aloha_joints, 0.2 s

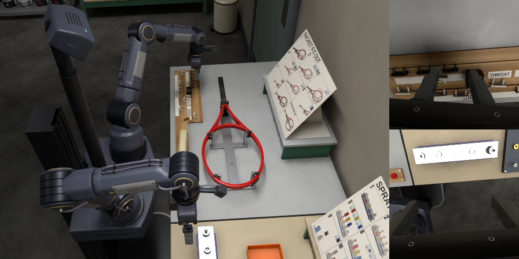R joints -46 -14 -43 88 -30 102 -3, 307 -386 345, 0 0 -100, 0 -100 0, 110. L joints 57 30 17 73 -25 66 -45, 386 600 90, 0 0 -100, -17 -99 0, 44. Torso joints 523. Base. Camera 322 -901 1231, 2 70 -72, 100 -5 -3
[0.991, 0.529, 0.290, 1.266, -0.434, 1.152, -0.788, 0.40, -0.798, -0.249, -0.755, 1.534, -0.531, 1.784, -0.056, 1.00, 0.523, 0.000, 0.000, 0.000]

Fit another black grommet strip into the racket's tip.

[1.060, 0.629, 0.275, 1.080, -0.422, 1.202, -0.860, 0.40, -0.797, -0.249, -0.754, 1.534, -0.532, 1.785, -0.055, 1.00, 0.523, 0.000, 0.000, 0.000]
